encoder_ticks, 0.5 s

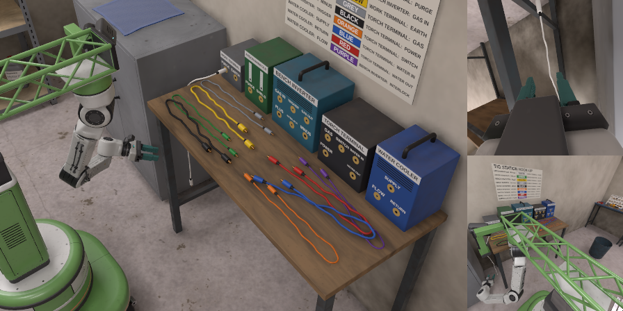R joints -146 27 116 71 -107 -65 -67, 625 209 451, 80 -49 -35, 52 85 0, 45. Torso joints 198. Base. Camera -182 -1402 2085, 45 57 -68, 77 -63 -2
391,2359,3371,2860,832,1305,1285,45,198,0,0,2048

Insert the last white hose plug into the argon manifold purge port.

382,2366,3375,2884,837,1306,1265,45,147,0,0,2048
